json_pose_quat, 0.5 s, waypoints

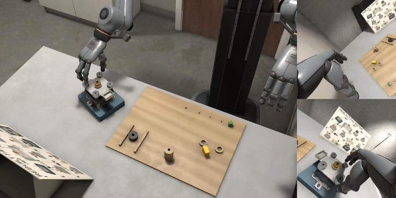R 393 -553 131, 15 -9 -99, 85 -49 17, 75, tips 17 1 124, 28 92 125, 6 93 125, -13 40 67. L 521 60 316, 0 0 -100, -93 36 0, 96, tips 17 13 122, 29 -106 123, 6 -107 125, -18 -107 121. Base. Camera 1204 -132 1038, -62 -16 -77, -21 98 -3
{"right": {"position": [0.393, -0.553, 0.131], "rotation": [0.075, 0.862, 0.499, 0.041], "gripper": 0.075, "thumb": [0.017, 0.001, 0.124], "index": [0.028, 0.092, 0.125], "middle": [0.006, 0.093, 0.125], "ring": [-0.013, 0.040, 0.067]}, "left": {"position": [0.521, 0.060, 0.316], "rotation": [0.000, -0.564, 0.826, -0.001], "gripper": 0.096, "thumb": [0.017, 0.013, 0.122], "index": [0.029, -0.106, 0.123], "middle": [0.006, -0.107, 0.125], "ring": [-0.018, -0.107, 0.121]}, "base": [0.000, 0.000, 0.000]}

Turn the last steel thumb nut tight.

{"right": {"position": [0.412, -0.545, 0.127], "rotation": [0.075, 0.863, 0.498, 0.042]}}
